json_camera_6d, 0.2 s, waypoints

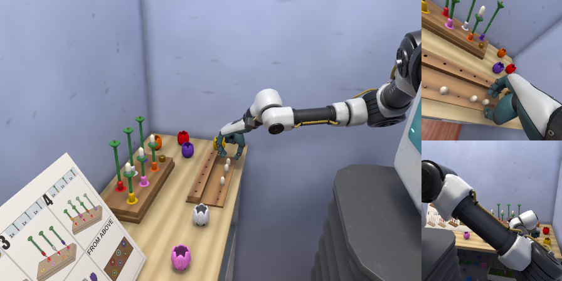R 64 46 1053, -3 88 48, -89 -24 39, 30, tips 15 25 124, 23 69 125, 6 70 125, -10 40 66, -21 39 59. Base. Camera 597, 3 -88 -48
{"arm": {"position": [0.064, 0.046, 1.053], "rotation": [-0.452, 0.413, -0.791, -0.892, -0.239, 0.385], "gripper": 0.030, "thumb": [0.015, 0.025, 0.124], "index": [0.023, 0.069, 0.125], "middle": [0.006, 0.070, 0.125], "ring": [-0.010, 0.040, 0.066], "little": [-0.021, 0.039, 0.059]}, "base": [0.000, 0.000, 0.000]}

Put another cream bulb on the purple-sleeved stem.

{"arm": {"position": [0.063, 0.046, 1.054], "rotation": [-0.449, 0.417, -0.791, -0.893, -0.235, 0.383], "gripper": 0.030, "thumb": [0.015, 0.024, 0.125], "index": [0.023, 0.069, 0.126], "middle": [0.006, 0.070, 0.125], "ring": [-0.010, 0.040, 0.066], "little": [-0.021, 0.039, 0.059]}, "base": [0.000, 0.000, 0.000]}
